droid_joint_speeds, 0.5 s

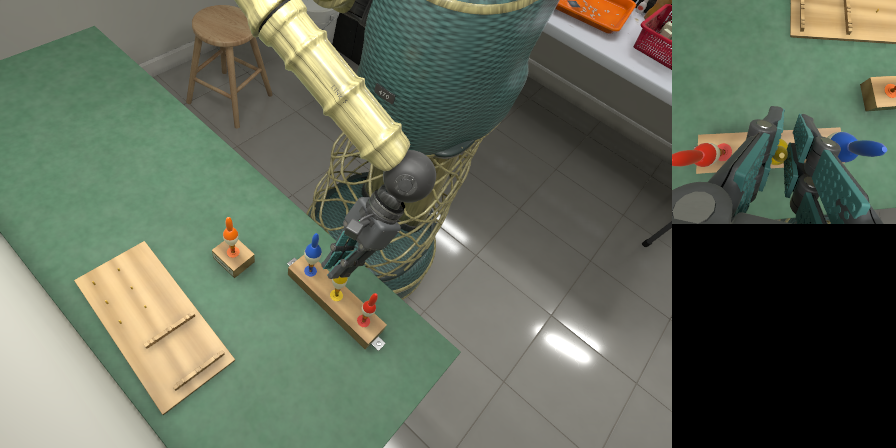R joints 121 -1 69 107 -92 -74 127, 621 232 966, 48 -10 -87, -33 -94 -7, 13. Torso joints 570. Base. Camera 1005 439 1735, -48 -30 -82, -67 73 13

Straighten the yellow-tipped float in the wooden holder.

[0.00, 0.00, 0.00, 0.00, 0.00, 0.00, 0.00, 0.75, 0.000, 0.000, 0.000, 0.000]
